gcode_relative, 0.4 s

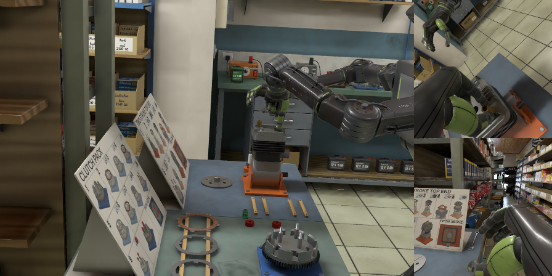R 539 -322 214, 48 62 -62, 86 -17 49, 47, tips 15 16 124, 21 78 126, 4 78 126, -13 78 122, -28 80 109. L 499 23 225, 0 0 -100, 20 98 0, 1, tips 16 -35 124, 16 -57 125, 7 -44 65, -10 -41 57, -21 -41 52. Base. Camera 733 1591 611, 0 -96 -27, -100 -1 5

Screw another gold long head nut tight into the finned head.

T1 G91 G1 X0.0 Y0.0 Z0.0 A0.0 B0.0 C0.0 S46.8
T2 G91 G1 X0.1 Y-0.5 Z-0.1 A-0.1 B0.0 C-0.2 S8.7
T2 M100 (thumb) -0.5 19.2 4.9
T2 M100 (index) -2.7 -19.2 5.4
T2 M100 (middle) 0.1 -0.1 2.6
T2 M100 (ring) 0.1 0.2 1.3
T2 M100 (little) -0.5 0.7 1.7
